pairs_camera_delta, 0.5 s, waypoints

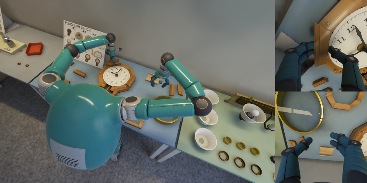R 145 -45 904, -8 57 82, -98 -21 5, 47, tips 0 -32 146, 12 32 147, -12 32 147. L -222 -274 1176, -8 56 82, 33 79 -51, 31, tips 0 25 145, 12 -24 146, -12 -23 146. Base. Camera 907, 7 -56 -82

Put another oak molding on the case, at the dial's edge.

R: position x=+0 y=+0 z=+0 grip=+1 thumb thumb_x=+0 thumb_y=-1 thumb_z=+0 index index_x=+0 index_y=+1 index_z=+0 middle middle_x=+0 middle_y=+1 middle_z=+0 | L: position x=-7 y=+1 z=+3 rotation rx=+0.1 ry=+0.1 rz=-0.2 grip=-15 thumb thumb_x=+0 thumb_y=-25 thumb_z=-10 index index_x=+0 index_y=+21 index_z=-7 middle middle_x=+0 middle_y=+21 middle_z=-8 | base forward=+0 left=+0 turn_left=+0.0
